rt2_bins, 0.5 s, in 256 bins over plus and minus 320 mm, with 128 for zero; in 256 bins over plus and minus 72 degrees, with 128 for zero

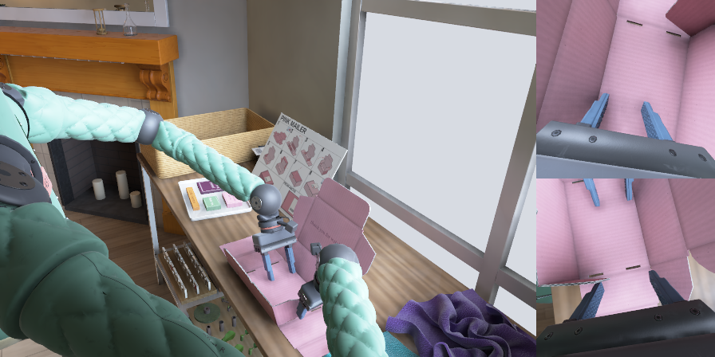R 660 -179 46, 9 41 -91, 100 -1 10, 78. L 672 1 18, -1 -43 -90, -100 2 0, 57. Base. Camera 158 -824 796, 44 78 -45, 87 -50 0

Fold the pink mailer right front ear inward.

0 126 142 129 128 128 128 74 128 128 128 128 128 128 123 128 128 128
